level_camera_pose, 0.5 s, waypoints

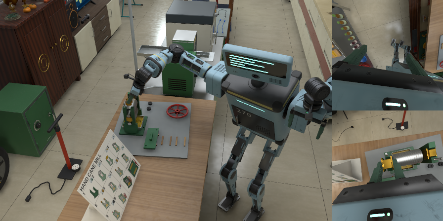R -258 1105 1523, -50 86 6, 11 0 99, 29. L 551 897 988, 0 100 0, -76 0 65, 110. Base. Camera 1390, -2 62 79, 100 3 0
R436776631450586506511500599029 L638724497500600500424500565110 B500500500

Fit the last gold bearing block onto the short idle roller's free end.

R433777630450586505511500599018
